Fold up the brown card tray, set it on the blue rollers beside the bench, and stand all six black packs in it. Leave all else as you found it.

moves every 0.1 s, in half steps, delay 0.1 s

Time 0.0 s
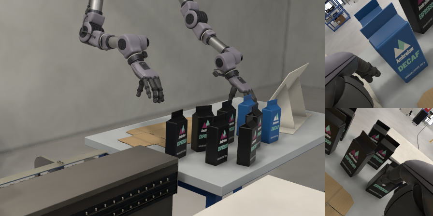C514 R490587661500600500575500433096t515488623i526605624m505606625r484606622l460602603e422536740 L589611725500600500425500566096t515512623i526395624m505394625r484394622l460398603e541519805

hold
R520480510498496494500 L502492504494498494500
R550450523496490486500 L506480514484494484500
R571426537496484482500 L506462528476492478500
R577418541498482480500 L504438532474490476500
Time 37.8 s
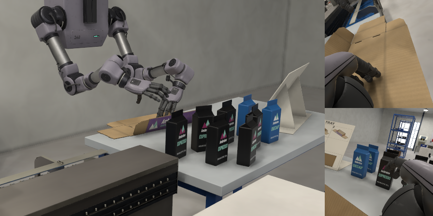C514 R493601703550583526581466453096t521465610i529631605m505630607r481630604l456621587e398596759 L506629758485599508545499589096t515512623i526396625m505393625r484393622l460398603e463591821

Rl499503496
Rr500501500
hold
Rl500501499
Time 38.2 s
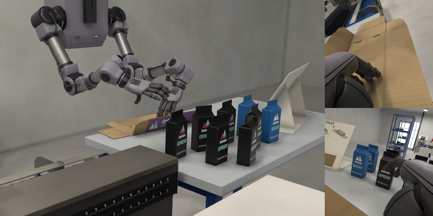C514 R493601703550583526581466453096t515463607i529632604m505633605r481633602l455625582e398596759 L506629758485599508545499589096t515512623i526396625m505393625r484393622l460398603e463591821

hold
R484502514496500494500t500503502i500497503m500497503r500496503l501497504 L494528508514496498500
R455506543488500482500t500506504i499493506m500494506r501493506l501494507 L496518506510498498500
R429510569484500474500t500508508i499490509m500491509r501490508l502492509 L498508504506498498500m500504503
R421512577482500470500t500511509i499489509m500490509r501490509l502491509 L500498502504498498500
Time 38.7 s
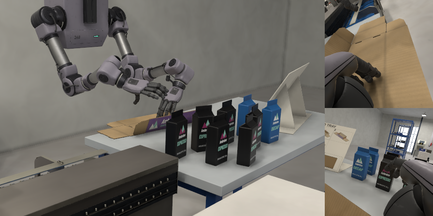C514 R489601707554581523579460454096t515465609i529629607m505630608r481630605l456622585e394599764 L506629758485599508546500589096t515512623i526396625m505394626r484393622l460398603e463592822

R421510577482500468500t500512507i499489508m500489508r501490509l502492508 L502486496502502498500
R425510573482500468500t500511505i499489507m500489507r501489508l502492507 L508470486502508496500m500503500
R423510575482500468500i499489507m500489507r501489507l502491507 L514468470500514494500m500498498
R425512573482498468500i499490506m500489506r501489506l502491507 L517484456500522492500m500496497
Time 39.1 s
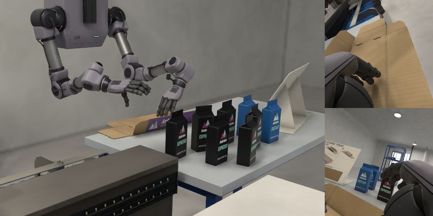C514 R473603722571570512568438461096t515479618i527616618m505617619r483617616l458612596e375607786 L507626758486599508548500588096t515512623i526396625m505398628r484393622l460398603e464590820

R425518571482498468500t500502501i499490505m500489504r501493503l502491506 L519500450498528492500
R429530567484500470500t499503502i500495503m500495502r501494502l501496503 L521504446496530492500
R443552557488500474500t499504502i500497501m500496500r500495500l501497502 L521512450496526492500
R468578532492498484500t500505502i500498501m500498500 L517528460496520492500
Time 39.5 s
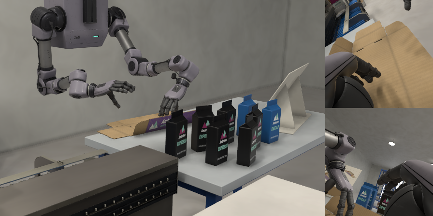C514 R459605737584554503552420471096t515484621i526604625m505604625r484606622l460601603e351606800 L511625748493599508563498578096t515512623i526396625m505394625r484393622l460398603e471579811

R492594504t500505502 L510536476498512494500
R510598486l500499501 L504532494498506496500
R526582470t500502501m500499501 L500526504
R545548445t500509502i500495501m500497500 L498534512
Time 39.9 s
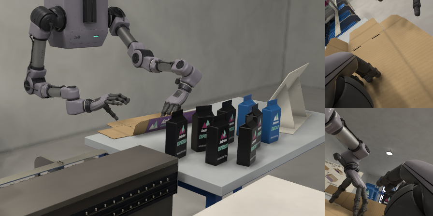C514 R456623740588548501547415474096t515490624i526602626m505602625r484602621l461600604e340605793 L514630742497600507571497570096t515512623i526396625m505394624r484393622l460398603e476570805

R547508441500500500500t500501500i500501500m500500499 L494536510m500501502
R525472466500500500500i500502500m500501500 L492534510
R506454494502500502500m500502500 L488532512m500505504
R502444502506498506500t499503501
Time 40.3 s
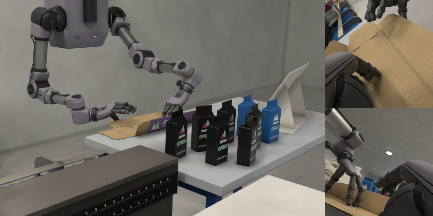C514 R464626730588548501546415474096t516488623i525600626m505602625r484602621l461599605e347608782 L515631741497600502571501571096t515512623i526395625m505390622r484393622l460398603e476571807

R508442494510496514500t499505502 Lm500506505
R516444484514496522500t498508502 Li500498499m500507505
R526446476516498526500t498496496i501513494m500513495r499513495l498509494 Lm500508505
R536454469516500528500t498487492i502516491m500515493r498516493l497514491 Li500498500m500509505
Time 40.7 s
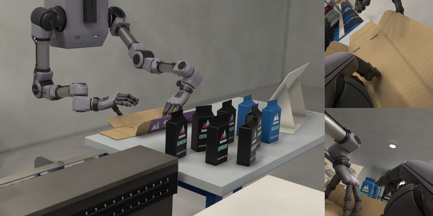C514 R466616729583555508555422470096t516485622i526602625m505602625r484602621l461599605e354608787 L515631741496600501570502571096t515512623i526396625m505390624r484393622l460398603e476571807

R539462463516502530500t498483491m500513493r498516492 Lm500510504
R541476459514504530500t498486491i501513491m500512492r499512492l498510492 Lm500511504
R543488457512506528500t498484488i501512491m500511492r499510492l498510490 Lm500511504
R543498459512506524500t497485485i502513489m500511491r499511490l497511487 Lm500512504
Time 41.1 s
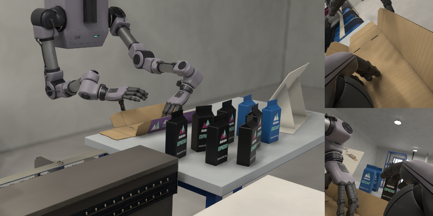C514 R473610724573567514567436462096t516473616i527617617m505618618r483619614l458612596e371607784 L515630741496600501570502571096t515512623i526395624m505390625r484393622l460398603e476571807

R541506461510506522500t496488487m500510492r499508493 Lm500512504
R535512465508506520500t495492489r499506495 Lt500499500m500513504
R532518470510506518500t494494492m500503497
R530524476512506520500t493494492r500501499 Lm500513504
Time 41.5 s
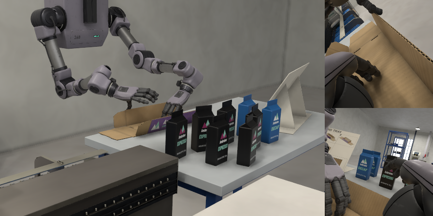C514 R482610715561577519575452455096t519461606i529631605m505632607r481631603l456622585e385604776 L515630741496600500571503571096t515513623i526394624m505391625r484393622l460398603e476571807

R524530482512506524500 Lt499498500m500514503
R518536486516506528500t494494493
R512538492518504530500 Lt500497500
R504536498520502530500t496494493 Lt500497501m500514504
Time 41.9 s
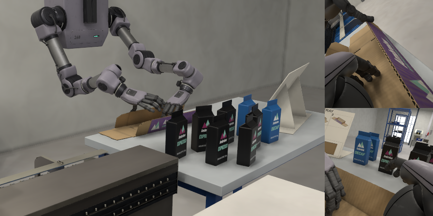C514 R488615709546585527581473447096t515462606i529632605m505633605r481633602l456623585e394600768 L515630741496600500571503571096t515512622i526394624m505392625r484393622l460398603e476571807

R496532504518502528500 Lt500496501
R492528508514502524500t497494493 Lt500495501
R488520514508500512500 Lt500496501
R484508526506494498500t498494493 Lt500498501m500515504
